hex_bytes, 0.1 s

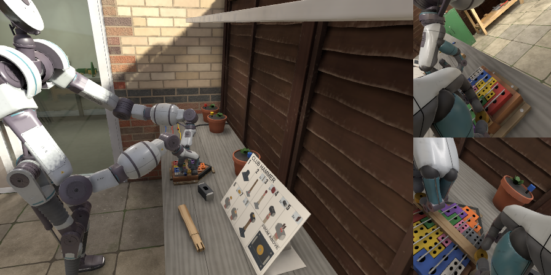R -82 742 1141, -1 100 2, 90 0 43, 7, tips 24 38 133, 26 76 136, 9 55 80. L -113 745 1315, 2 100 1, 5 -1 100, 7, tips 24 -38 133, 26 -77 135, 9 -54 84. Base. Camera 1571, 1 42 91, 100 -2 0

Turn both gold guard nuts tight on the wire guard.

7F87F88007FC814A85FFF8008008008008008008008008008027FA7F57F5818A9BFFF800800800800800800800800800800800800
